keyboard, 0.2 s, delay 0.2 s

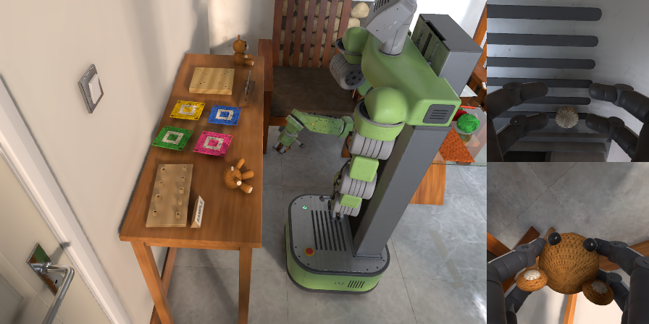R 205 1091 1233, -13 92 38, -64 22 -74, 44, tips 20 -29 145, 18 31 145, -18 32 145, -18 -30 145. L 478 1386 1052, 3 100 0, 5 0 100, 38, tips 18 27 130, 18 -27 131, -18 -27 131, -18 27 131. Base. Camera 1643, 1 70 72, 100 -2 0

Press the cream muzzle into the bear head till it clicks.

R> x15 L> x1
